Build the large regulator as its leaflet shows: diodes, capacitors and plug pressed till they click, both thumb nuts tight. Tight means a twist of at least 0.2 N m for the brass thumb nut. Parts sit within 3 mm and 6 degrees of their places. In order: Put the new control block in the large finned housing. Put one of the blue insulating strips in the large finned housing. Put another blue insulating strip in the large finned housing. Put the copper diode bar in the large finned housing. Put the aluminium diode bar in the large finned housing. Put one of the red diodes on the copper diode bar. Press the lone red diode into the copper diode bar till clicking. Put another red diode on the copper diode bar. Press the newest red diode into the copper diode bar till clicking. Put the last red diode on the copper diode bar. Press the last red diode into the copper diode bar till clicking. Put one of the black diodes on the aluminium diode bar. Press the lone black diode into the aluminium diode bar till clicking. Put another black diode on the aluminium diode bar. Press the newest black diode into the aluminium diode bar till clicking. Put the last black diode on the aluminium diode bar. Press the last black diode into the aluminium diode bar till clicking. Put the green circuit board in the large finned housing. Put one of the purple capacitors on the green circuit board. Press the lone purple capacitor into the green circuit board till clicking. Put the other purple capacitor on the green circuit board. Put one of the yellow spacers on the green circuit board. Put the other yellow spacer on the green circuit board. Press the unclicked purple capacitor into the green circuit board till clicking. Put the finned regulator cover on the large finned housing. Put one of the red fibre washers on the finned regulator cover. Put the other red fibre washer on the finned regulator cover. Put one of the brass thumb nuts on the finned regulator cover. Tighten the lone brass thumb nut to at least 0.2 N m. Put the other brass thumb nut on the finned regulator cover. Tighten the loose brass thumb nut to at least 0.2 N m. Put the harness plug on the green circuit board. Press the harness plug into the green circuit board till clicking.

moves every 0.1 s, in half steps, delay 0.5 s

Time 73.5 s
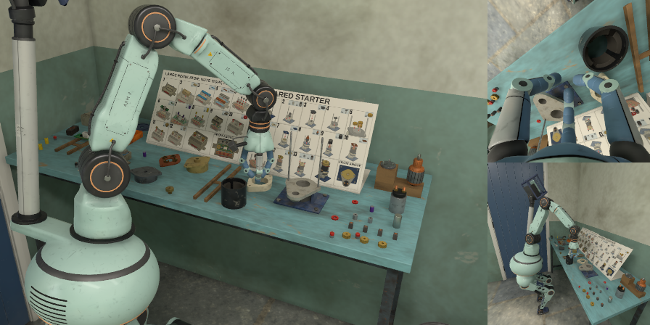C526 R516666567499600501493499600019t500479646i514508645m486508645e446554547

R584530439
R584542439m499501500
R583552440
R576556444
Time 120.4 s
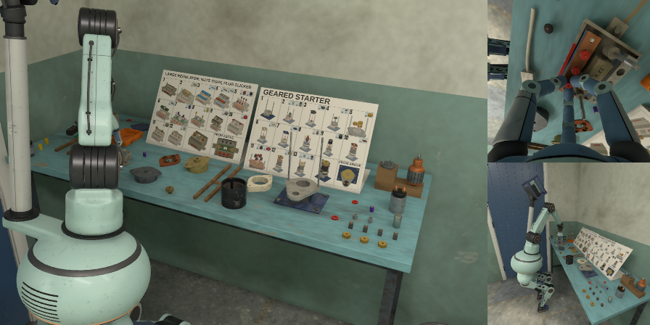C526 R382682641500600500549500587008t500488646i509506646m489506646e403562580

Rt500500499m498501500
Ri502502501
R500492500t500501500m498501501
R500474500i503502501m499501500
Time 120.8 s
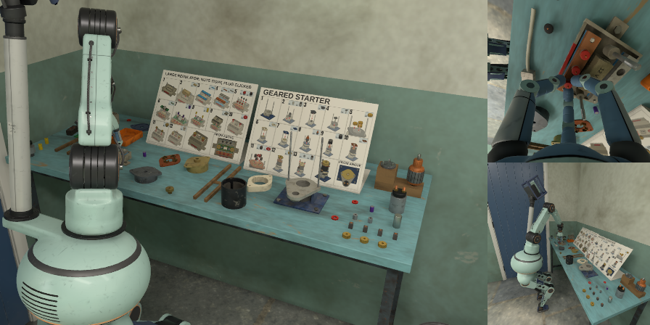C526 R382682641500600500549500587013t500485646i511507646m487507646e403562580

R500470500t500503501i497497500m503499500
R500482500t500503501i496497500m504498500
Rt500504501
Rt500505500i495497500m504498500
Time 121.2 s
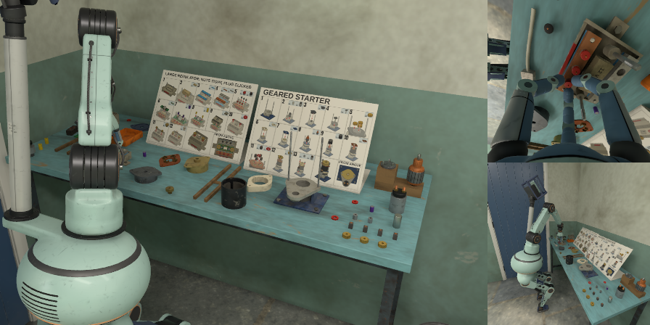C526 R382682641500600500549500587015t500484645i512507646m485508646e403562580

Rt500506500i495497500m504498500
Rt500506500i495497500m504498500
Rt500505500i496497500m504498500
Rm504498500
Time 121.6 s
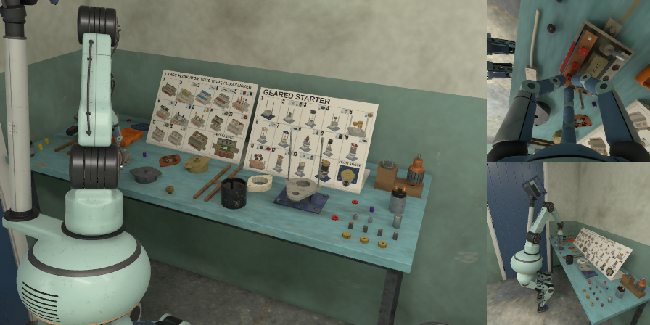C526 R382677641500600500549500587011t500487647i511506647m487507646e404560577

R500504500m505497500
R500510500t500506497i493496496m504497497
R500514500m505497497
R500514500i494496496m504498497
